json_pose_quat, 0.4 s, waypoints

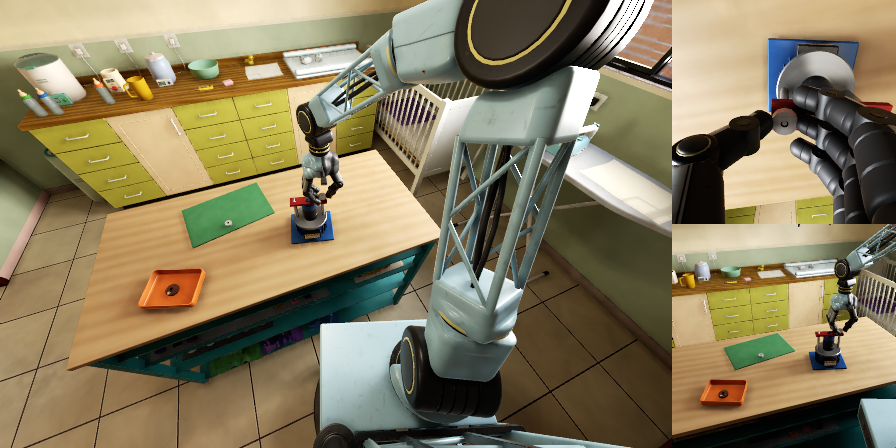R 602 224 194, 0 0 -100, -7 100 0, 22, tips 0 -23 176, 30 16 177, 0 22 179, -30 18 177. Camera 15 200 784, 61 -2 -79, -4 -100 0
{"arm": {"position": [0.602, 0.224, 0.194], "rotation": [0.000, -0.033, 0.999, 0.000], "gripper": 0.022, "thumb": [0.000, -0.023, 0.176], "index": [0.030, 0.016, 0.177], "middle": [0.000, 0.022, 0.179], "ring": [-0.030, 0.018, 0.177]}}

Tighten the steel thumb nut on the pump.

{"arm": {"position": [0.601, 0.225, 0.194], "rotation": [0.004, 0.335, 0.942, 0.000], "gripper": 0.007, "thumb": [0.000, -0.015, 0.173], "index": [0.030, 0.017, 0.177], "middle": [0.000, 0.015, 0.176], "ring": [-0.030, 0.017, 0.177]}}
